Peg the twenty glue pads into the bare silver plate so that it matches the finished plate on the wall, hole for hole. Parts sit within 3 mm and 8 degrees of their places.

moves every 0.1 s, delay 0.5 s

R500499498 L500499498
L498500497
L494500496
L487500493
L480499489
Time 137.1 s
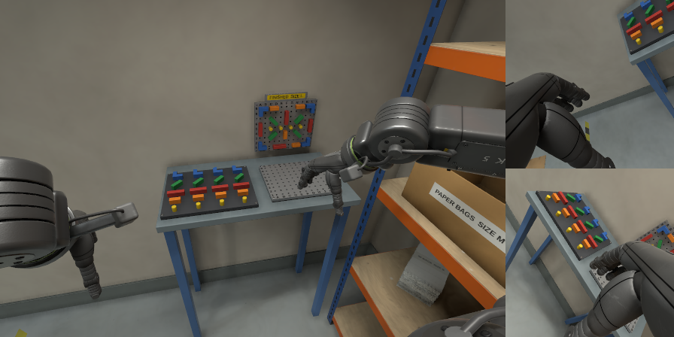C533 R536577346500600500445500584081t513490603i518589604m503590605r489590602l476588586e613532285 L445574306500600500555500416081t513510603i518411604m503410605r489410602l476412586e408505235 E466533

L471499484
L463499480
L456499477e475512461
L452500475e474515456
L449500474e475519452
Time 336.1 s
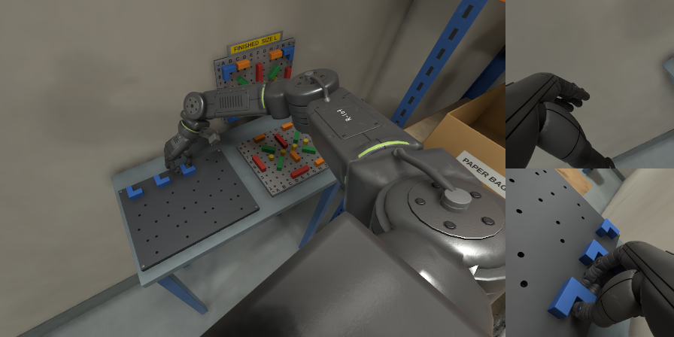C553 R452642360500600500414500450013t513526605i520552606m505553605r492534556l482532550e532570343 L396568279500600500562500421081t513510603i518411604m503410605r489410602l476412586e390519187 E462553

R507479502500508500500r500500498l500500498
R515477506500515500500
R523478510500522500500r500500498l500500498
R531481515500528500500e542476503
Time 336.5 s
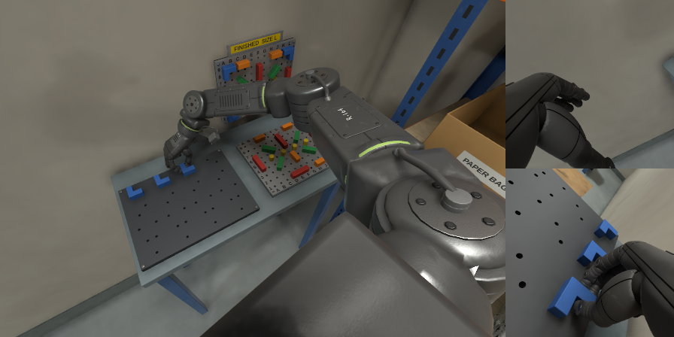C553 R452641360500600500414500450010t513528604i520551605m506551605r492534552l483533547e532570343 L396568279500600500562500421081t513510603i518411604m503410605r489410602l476412586e391519187 E462553

R536485517500533500500e543475501
R538490518500535500500r500501498l500501499e540475499
R539494518500536500500e538477497
R539497518500536501500e533478496
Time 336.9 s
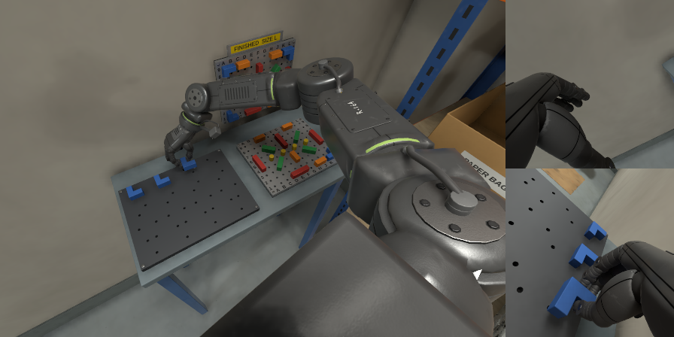C553 R455635362500600500409501459010t513528604i520551605m505551605r492534550l482533545e537566345 L396568279500600500562500421081t513510603i518411604m503410605r489410602l476412586e391519187 E462553

R538499518499537501500
R538499517499537501500
R538499517499537500500
R538499517500537500500
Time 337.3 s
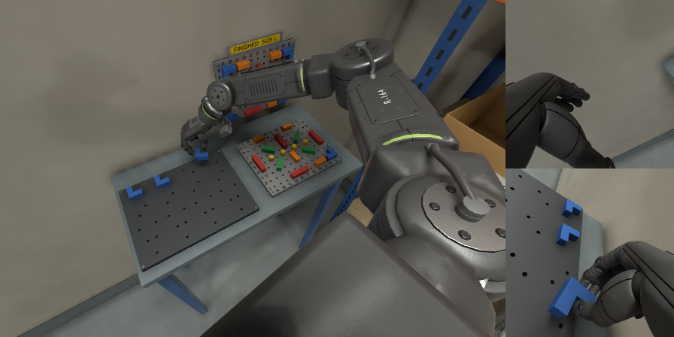C553 R466631367501600501400501493010t513528604i520551605m505551605r492534548l482533544e550559345 L396568279500600500562500421081t513510603i518411604m503410605r489410602l476412586e390520187 E462553

R538499519500537500500
R538499519501537500500
R539499519500537500500
R539499519501538500500
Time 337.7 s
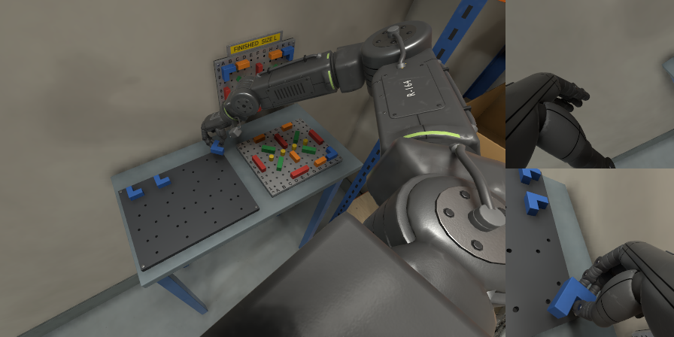C553 R477630373500600500404500529010t513528604i520551605m505551605r492534548l482534543e561552344 L396568279500600500562500421081t513510603i518411604m503410605r489410602l476412586e390519187 E462553

R539499519500538500500
R538499519501538500500
R538499519500537500500e506501497
R538499519500537500500e504499498
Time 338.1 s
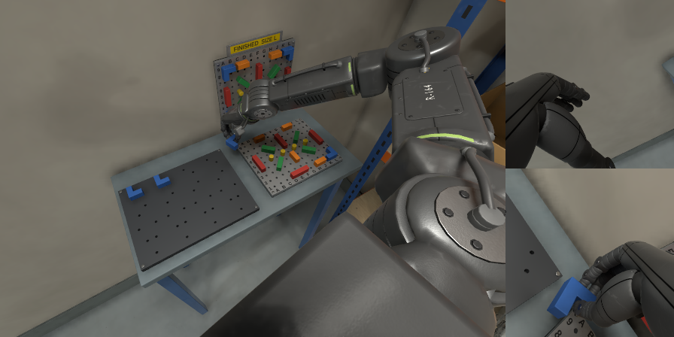C553 R489630379501600499424501565010t513528604i520551605m505551605r492534548l482534543e570553341 L396568279500600500562500421081t513510603i518411604m503410605r489410602l476412586e390519187 E462553

R539499518500537500500e502499499
R539500518500537499500
R539499518500537499500
R538499518500537499500
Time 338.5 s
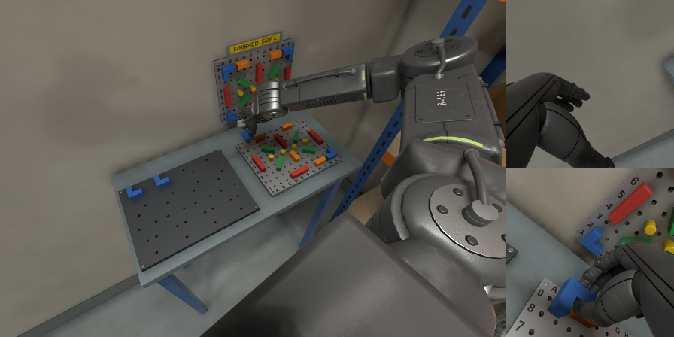C553 R503630386500600500462500592010t513528604i520551605m505551605r492534548l482534543e575554338 L396568279500600500562500421081t513510603i518411604m503410605r489410602l476412586e390519187 E462553

R538499518500537499500
R538499518501537500500
R538500518500537500500
R539502518500537500500e488501506
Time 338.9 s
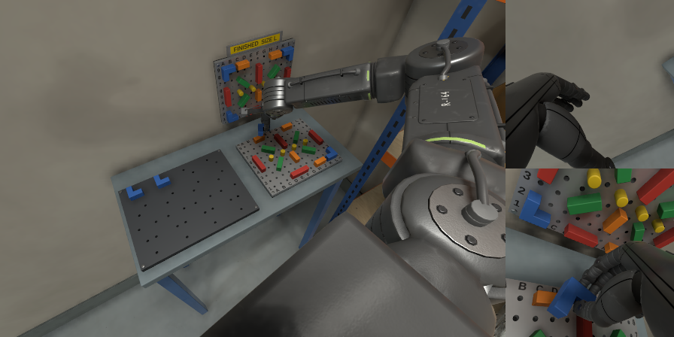C553 R515630392500600499502501600010t513528604i520551605m505551605r492534548l482534543e577554337 L396568279500600500562500421081t513510603i518411604m503410605r489410602l476412586e390519187 E462553

R538504518500536499500
R537508518500534499500
R534512516500530499500
R528516513500524499500
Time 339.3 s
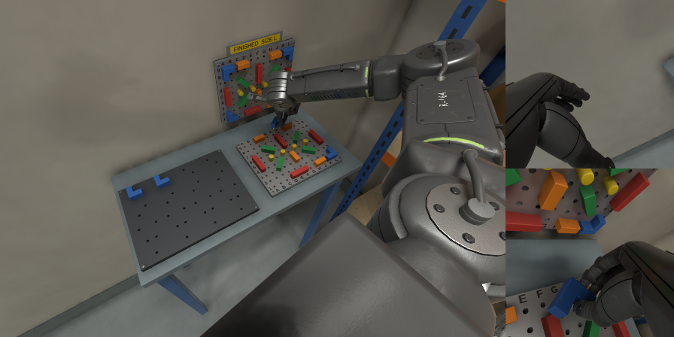C553 R528630398500600500542501591010t513528604i520551605m505551605r492534548l482534543e576555338 L396568279500600500562500421081t513510603i518411604m503410605r489410602l476412586e390519187 E462553

R520516509501517499500
R513516505501511500500
R507513502
R504508500
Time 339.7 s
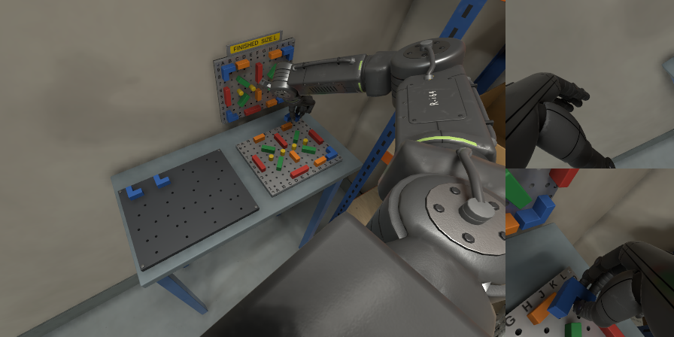C553 R540632405500600499574501567010t513528604i520551605m505551605r492534548l482534543e573556339 L396568279500600500562500421081t513510603i518411604m503410605r489410602l476412586e390519187 E461553

R501504499
hold
hold
hold
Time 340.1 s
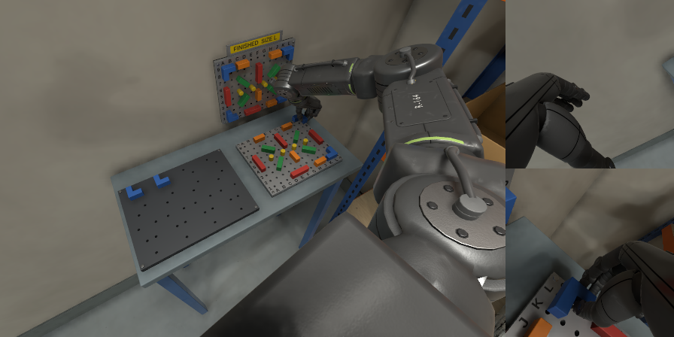C553 R547637408500600500586500551010t513528604i520551605m505551605r492534548l482534543e568559341 L396568279500600500562500421081t513510603i518411604m503410605r489410602l476412586e390519187 E462553

hold
hold
hold
R499498498
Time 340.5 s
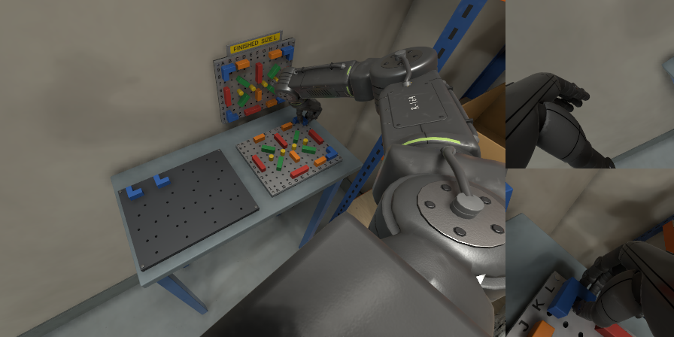C553 R547639408500600500586500550010t513528604i520551605m505551605r492534548l482534543e567560341 L396568279500600500562500421081t513510603i518411604m503410605r489410602l476412586e390519187 E462553

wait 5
R500501498501499499500
R500503498
R500505498
R500506499
R500506499
R500506499
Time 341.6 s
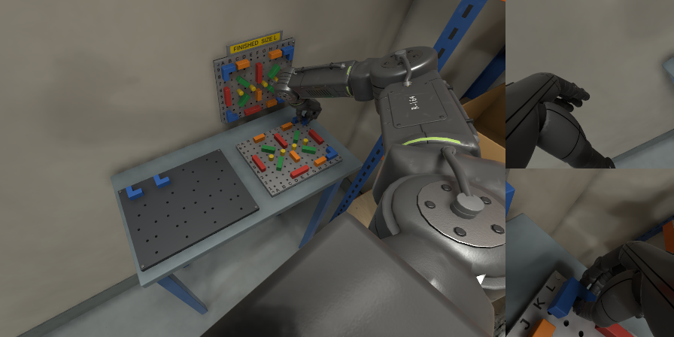C553 R547639408500600500586500550010t513528604i520551605m505551605r492534548l482534543e567560341 L396568279500600500562500421081t513510603i518411604m503410605r489410602l476412586e390519187 E462553

R500505498
hold
hold
Rt501516494r500501500l500501500
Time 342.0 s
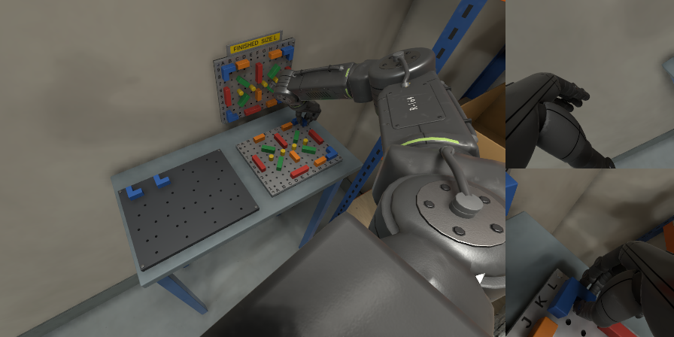C553 R547640408501600501586499551010t513528604i520551605m505551605r492534548l482534543e566561341 L396568279500600500562500421081t513510603i518411604m503410605r489410602l476412586e390519187 E462553

R501499499t501508498i499496499m500496498
Rt500499500i500501500m500501500r500499500l500499500
Rr500499500l500499500
R500498499t500499500i500502500m500502500
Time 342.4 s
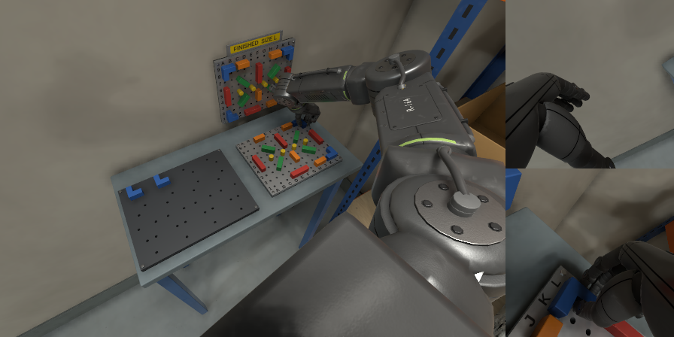C553 R547642408501600501586499551010t513528604i520551605m505551605r492534548l482534543e566562341 L396568279500600500562500421081t513510603i518411604m503410605r489410602l476412586e390519187 E462553

R500495499t500498500i500502500m500502500
R500491499t500497500i500503500m500503500
R500486499t500492500i500507500m500507500r500500502l500500503
R500483499r500501504l501499503
R498483497500497500500m500505500r500500504l501499505
R494485496500492500500
R486487491500485500500r499500502l500500503e510490497
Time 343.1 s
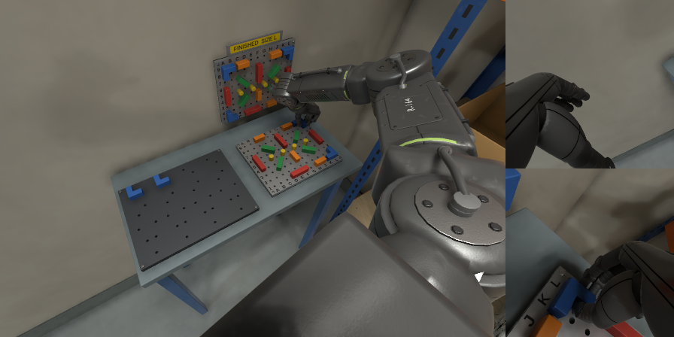C553 R547642408501600501586499551015t513526604i520554605m505554605r492534548l482534543e566562341 L396568279500600500562500421081t513510603i518411604m503410605r489410602l476412586e390519187 E462553

R478489487500479500500l500500502e510490497
R468490482500472500500r500500502
R461492478500467500500l500500501
R456495476500464501500r500500502
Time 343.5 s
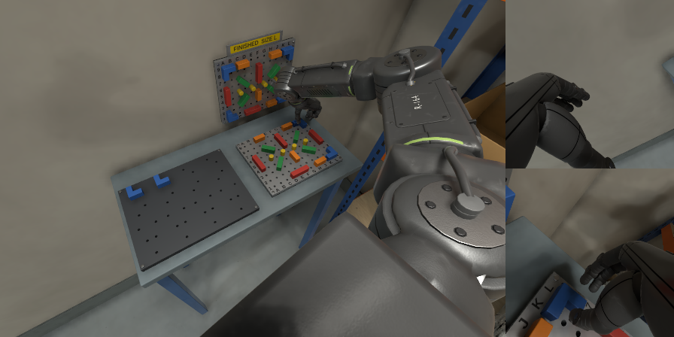C553 R546638408501600501586499552028t513519604i520560605m505560605r492534551l482533546e568560341 L396568279500600500562500421081t513510603i518411604m503410605r489410602l476412586e390519187 E462553

R455497475500464501500
R454498474499464501500r500500501
R454499474499463500500
R454499474500463500500e499496501
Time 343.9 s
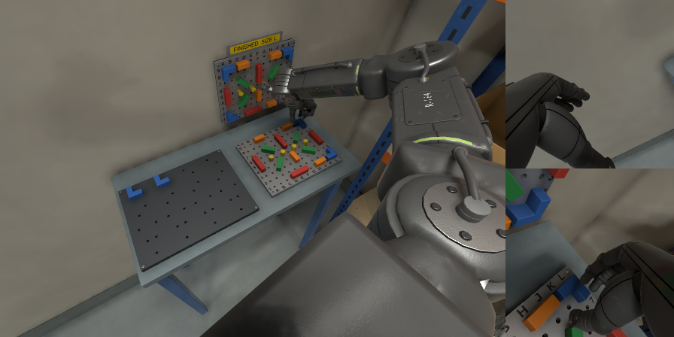C553 R540634405501600501573499568030t513518604i520560605m505560605r491534553l482533549e572557340 L396568279500600500562500421081t513510603i518411604m503410605r489410602l476412586e390519187 E462553

R454499475500463500500
R454499475500463501500
R454499475499463501500
R454499474500463501500
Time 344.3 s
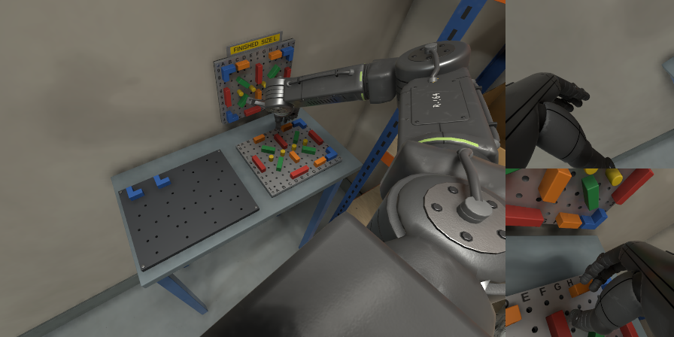C553 R524633396500600501536499593030t513518604i520560605m505560605r492534555l482533550e575556338 L396568279500600500562500421081t513510603i518411604m503410605r489410602l476412586e390519187 E462553

R454499474500463500500
R454500474500463500500
R454500475500463500500e480497508
R455499475499464501500e479496508
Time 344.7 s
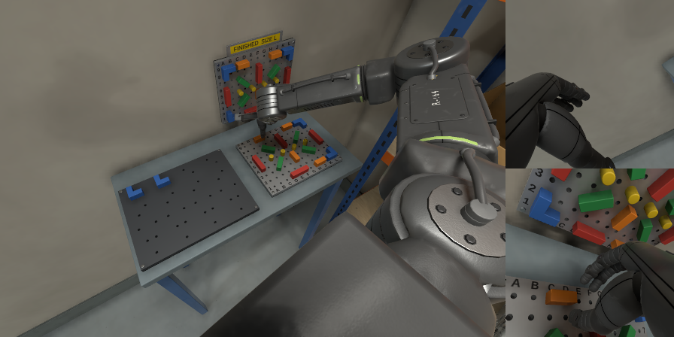C553 R509633389500600501495499600030t513518604i520560605m505560605r492534555l482533550e574555339 L396568279500600500562500421081t513510603i518411604m503410605r489410602l476412586e390519187 E462553

R455499476499464501500e475492509
R455499476499464501500
R454499475500463501500
R454499475500463500500
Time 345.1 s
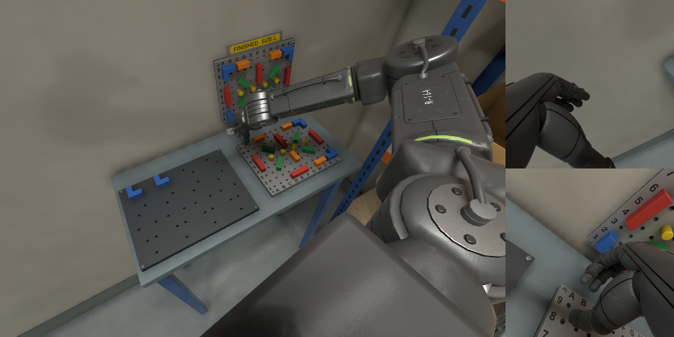C553 R494633381500600501455500589030t513518604i520560605m505560605r492534555l482533550e571555340 L396568279500600500562500421081t513510603i518411604m503410605r489410602l476412586e390519187 E461553

R454499475500463500500e459494508
R454498476500463500500e460503506
R455499476500464501500e463513504
R455499475500463501500e463520502
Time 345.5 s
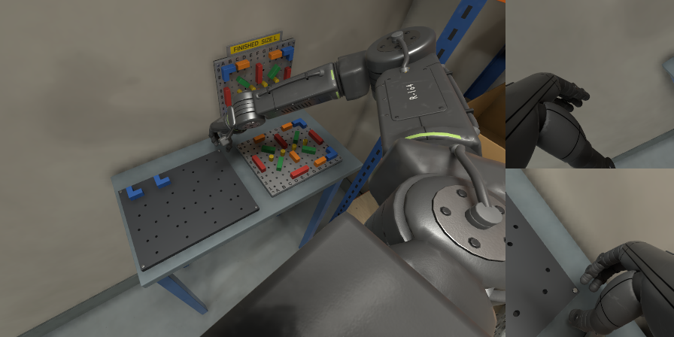C553 R479633373500600500423500564030t513518604i520560605m505560605r492534555l482533550e563554343 L396568279500600500562500421081t513510603i518411604m503410605r489410602l476412586e390519187 E462553

R454499475500463501500e463524499
R454499474500463501500e458527497
R455501474500463501500e453529494
R459504475500465501500
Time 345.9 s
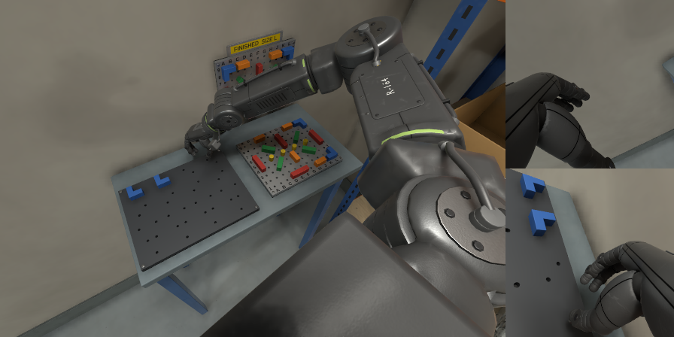C553 R464633365501600500404501528030t513518604i520560605m505560605r492534555l482533550e551551346 L396568279500600500562500421081t513510603i518411604m503410605r489410602l476412586e390519187 E462553

R464506478500469501500
R472508483500476501500
R480508488500483501500
R488507493500489501500
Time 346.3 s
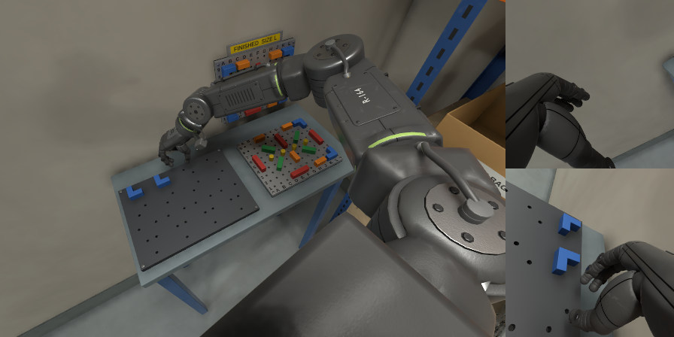C553 R449633358501600500401501487030t513518604i520560605m505560605r492534555l482533550e539558346 L396568279500600500562500421081t513510603i518411604m503410605r489410602l476412586e390519187 E462553

R494506495
R498504498
hold
hold
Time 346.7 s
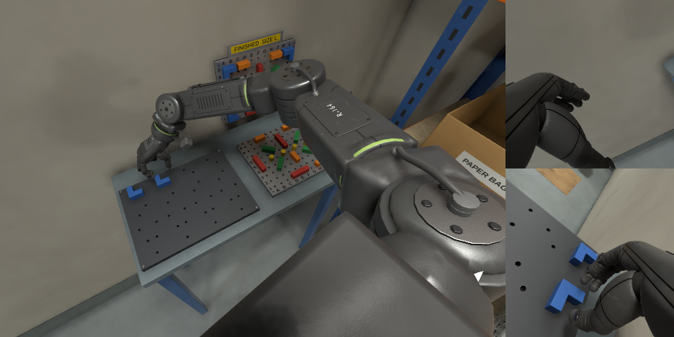C553 R438635351501600500410501456030t513518604i520560605m505560605r492534555l482533550e525566343 L396568279500600500562500421081t513510603i518411604m503410605r489410602l476412586e391519187 E462553

hold
hold
hold
hold
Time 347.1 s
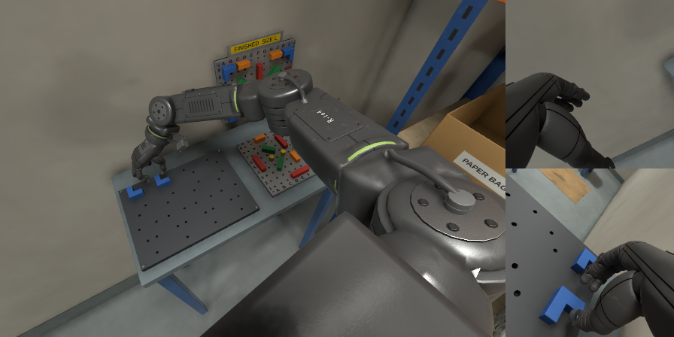C553 R435637350500600499414500449030t513518604i520560605m505560605r492534555l482533550e520569341 L396568279500600500562500421081t513510603i518411604m503410605r489410602l476412586e391519187 E462553

R503499500
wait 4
R501506500t500505500i500495500m500495500
R501512500
R502514500501500500500t500505500m500495500
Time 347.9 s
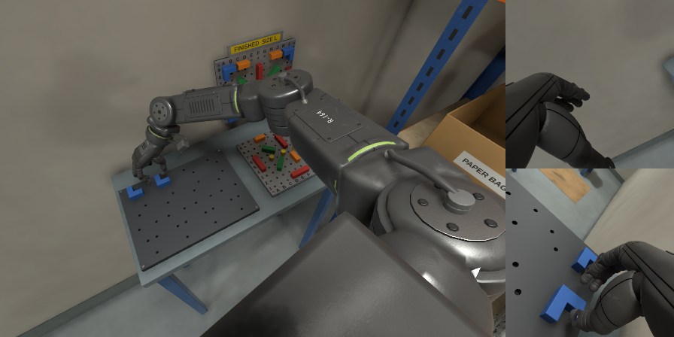C553 R435638350500600500414500449030t513518604i520560605m505560605r492534555l482533550e520570341 L396568279500600500562500421081t513510603i518411604m503410605r489410602l476412586e391519187 E462553

R502512500t500504500i500495500m500495500
R502508500t500504500i500495500m500495500
R501504499t500504500i500495500m500495500
Rt500504500i500499500m500499500
Rt500504500
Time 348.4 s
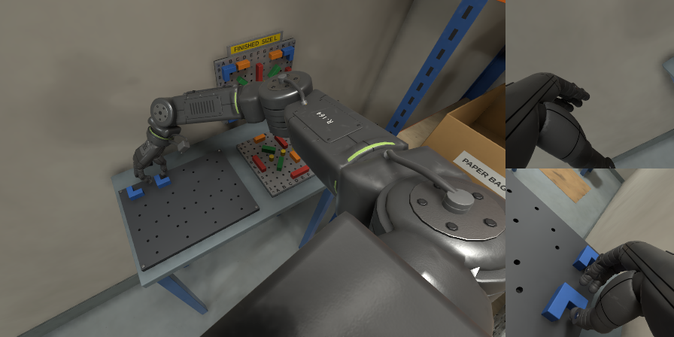C553 R435638350500600500414500449026t513520604i520558605m505558605r492534555l482533550e520571340 L396568279500600500562500421081t513510603i518411604m503410605r489410602l476412586e390519187 E462553

Rt500503499i499498499m500498499
Rt501509497i499494498m500494497r500500499l500500499
Rt501515494i498490497m500490496r500500497l501500498
Rt501516494
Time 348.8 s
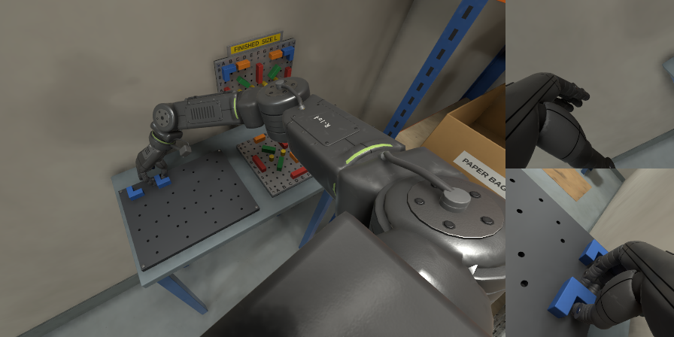C553 R435643351500600500414500449014t513526604i520552606m505552606r492534555l482533550e519573340 L396568279500600500562500421081t513510603i518411604m503410605r489410602l476412586e391519187 E462553

R501497499l501500498
R502494500r500500498l501500498
R502490500r500500498
R502487500500501500500r500500498l500500498
R504483501500504500500e507488505
R508480503500508500500r500500498l500500498e512483508
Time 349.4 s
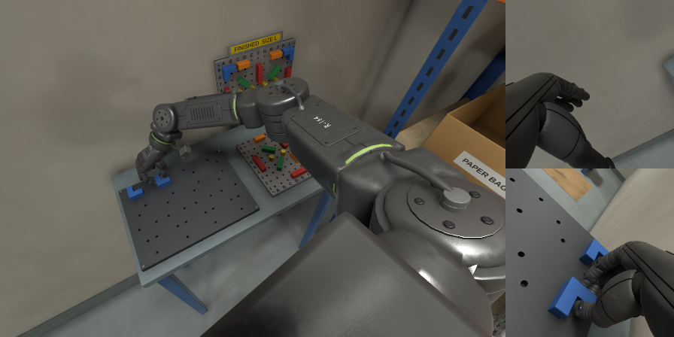C553 R435643351500600500414500449010t513528604i520551605m505551605r492534554l482533549e519573340 L396568279500600500562500421081t513510603i518411604m503410605r489410602l476412586e391519187 E462553

R515478507500514500500e522478511
R523477511499519500500
R531480515499523501500r499501498l500501499
R536484518499525501500
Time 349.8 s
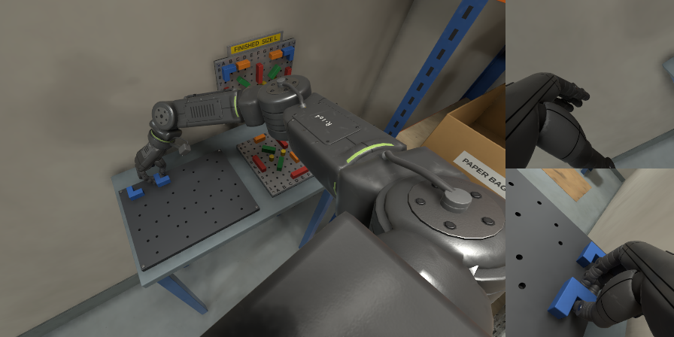C553 R435640351500600501414500450010t513528604i520551605m506551605r492534551l483533546e520571340 L396568279500600500562500421081t513510603i518411604m503410605r489410602l476412586e391519187 E462553

R539490520500526500500
R540494521500526500500e536479504
R541497521500525500500e534480502
R540499521500525500500e532479500
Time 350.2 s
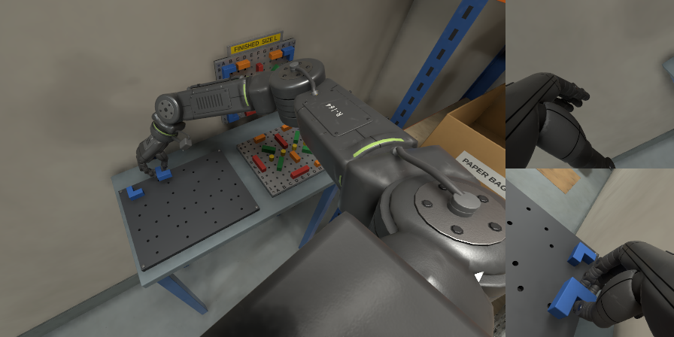C553 R439634353500600501408501461010t513528604i519551605m506551605r492534549l483533544e526565343 L397568279500600500562500421081t513510603i518411604m503410605r489410602l476412586e391519187 E462553

R541499521499525500500r500501499l500501499
R540499521499526500500
R540499521499526500500
R540499521500526500500
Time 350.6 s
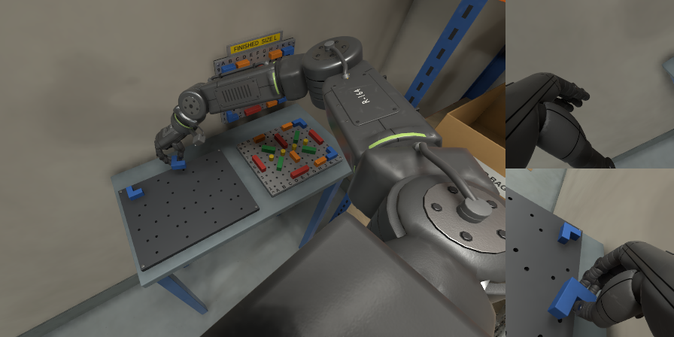C553 R449630358500600500401500485010t513528604i519551605m506551605r491535548l482534544e540558346 L396568279500600500562500421081t513510603i518411604m503410605r489410602l476412586e390519187 E462553

R540499521500526500500
R540499521500526500500
R540500521500526500500
R540500521500525500500
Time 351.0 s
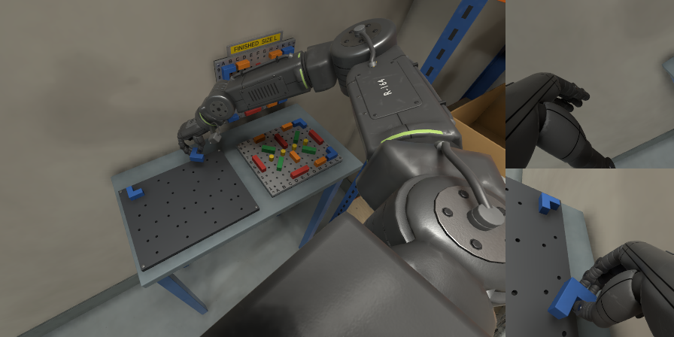C553 R464630366500600500401500517010t513528604i519551605m506551605r491535547l482534543e551552346 L396568279500600500562500421081t513510603i518411604m503410605r489410602l476412586e390519187 E462553

R540502521500525500500e524503492
R540504521500525499500
R538509519500526499500
R535513518500525499500
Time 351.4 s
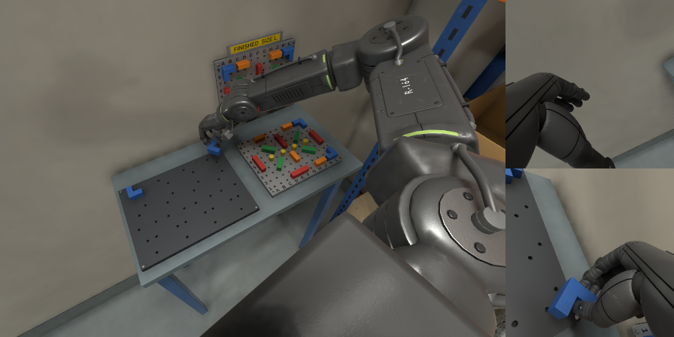C553 R476630373500600500410500544010t513528604i519551605m506551605r491536547l482535543e561551344 L396568279500600500562500421081t513510603i518411604m503410605r489410602l476412586e390519187 E462553

R528516514500521500500
R520516510501516500500
R513516506501510500500
R507513503501506500500
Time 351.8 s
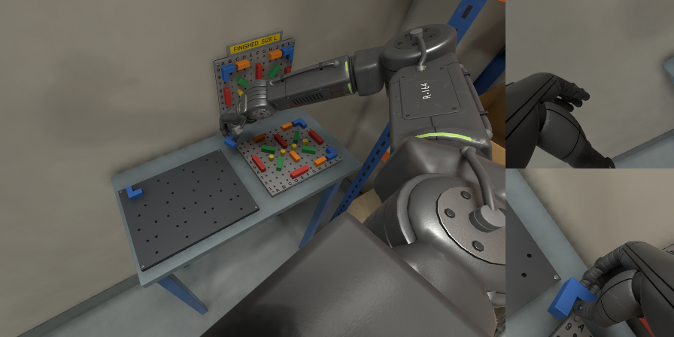C553 R489631380499600500426500568010t513528604i519551605m506551605r491536547l482535543e569552341 L396568279500600500562500421081t513510603i518411604m503410605r489410602l476412586e390519187 E462553

R504509501
R501504499500501500500
hold
hold
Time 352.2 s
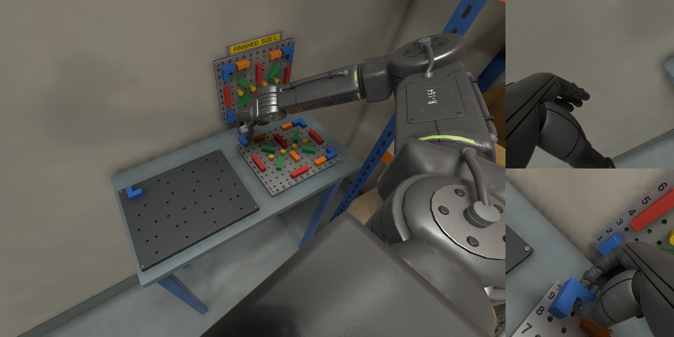C553 R498635385500600499444500583010t513528604i519551605m506551605r491536547l482535543e573555339 L396568279500600500562500421081t513510603i518411604m503410605r489410602l476412586e390519187 E462553

hold
hold
hold
R499499499
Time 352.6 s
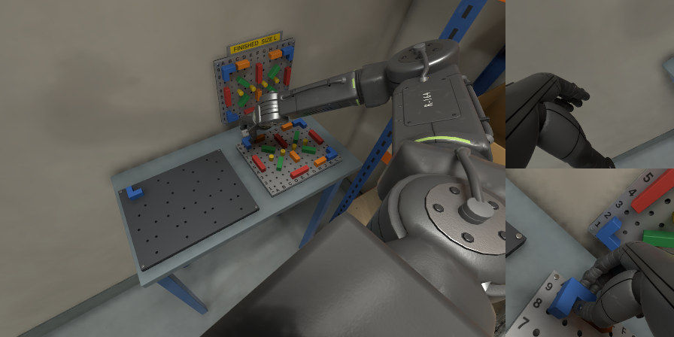C553 R501639387500600500450500587010t513528604i519551605m506551605r491536547l482535543e572557339 L396568279500600500562500421081t513510603i518411604m503410605r489410602l476412586e390519187 E462553

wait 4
R501500498501499501500
R501502498502499502500
R501504498
R501505498
R501507499
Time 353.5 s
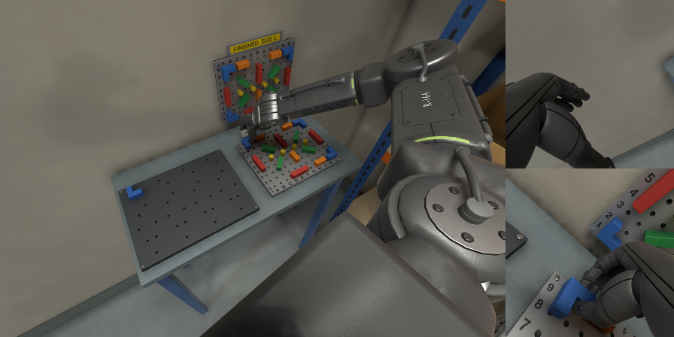C553 R500639387500600500450500587010t513528604i519551605m506551605r491536547l482535543e572557340 L396568279500600500562500421081t513510603i518411604m503410605r489410602l476412586e390519187 E462553

R500507499
R500506499
R500504499
hold
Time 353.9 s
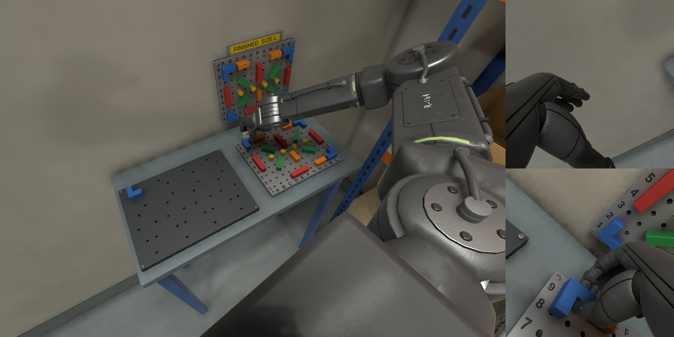C553 R500640386498600501449498586010t513528604i519551605m506551605r491536547l482535543e572557339 L396568279500600500562500421081t513510603i518411604m503410605r489410602l476412586e390519187 E462553

hold
hold
hold
R501499499t501511496i500495498m499494497
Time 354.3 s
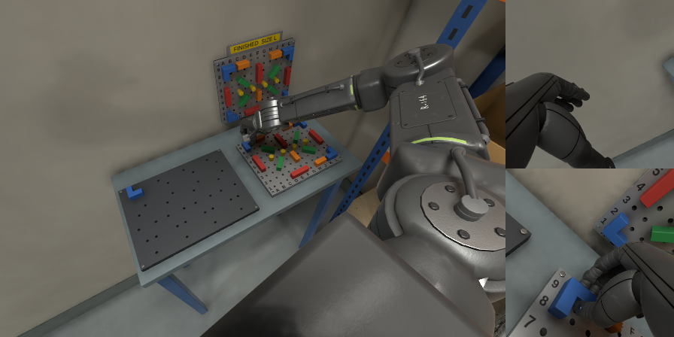C553 R500642386498600501449498586010t513528604i519551605m506551605r491536547l482535543e572558339 L396568279500600500562500421081t513510603i518411604m503410605r489410602l476412586e390519187 E462553

Rt500503499i500498499m500498499
Rt500499500i500501500m500501500
R500498499t500499500i499502500m500502500
R500495499t500498500i499502500m500502500
R500491499t500498500i500503500m500502500
R500486499t500494500i500506500m500506500r500500501l500500501
R500483498500499500500t500493500i501507500m500507500r500499503l500499503
R498483497500496500500m500506500l501498505
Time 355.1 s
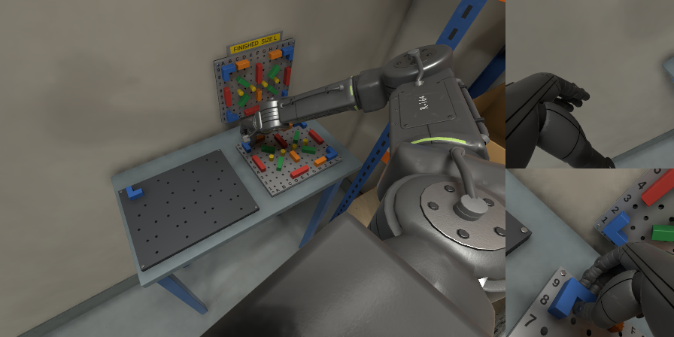C553 R501643386498600501449498586012t513527604i520551605m505551605r491536547l482535543e572559339 L396568279500600500562500421081t513510603i518411604m503410605r489410602l476412586e390519187 E462553

R495485495500493500500r500499506e502490500
R487487492500486500500r500499504l500500503
R478488487500481500500r500500503l500500502
R466490480500477500500r500500502
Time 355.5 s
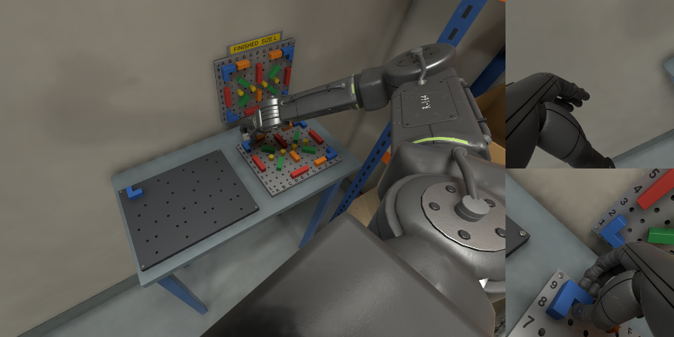C553 R500641386498600501449498586018t513524604i519555605m505554605r491536547l482535543e572558339 L396568279500600500562500421081t513510603i518411604m503410605r489410602l476412586e390519187 E462553

R457492475500475500500l500500501
R451495471500474500500r500500502l500500501
R448497470500474500500e462491513
R448498469500474500500e461495511
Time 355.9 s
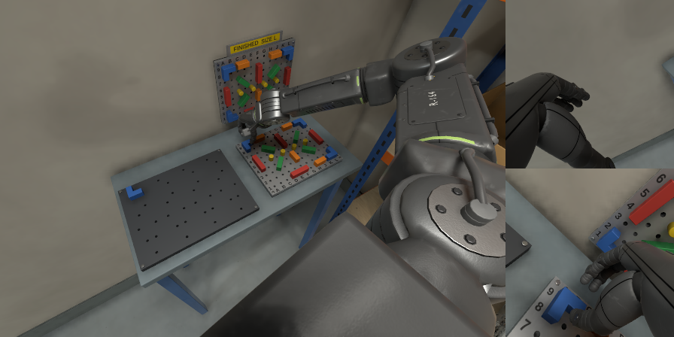C553 R499635385498600501443498582029t513519604i520560605m505560605r492534553l482533548e573555339 L396568279500600500562500421081t513510603i518411604m503410605r489410602l476412586e390519187 E462553

R448498469500475500500e459498510
R448499469500475500500e458500508
R448499469500475500500
R448499469500474500500
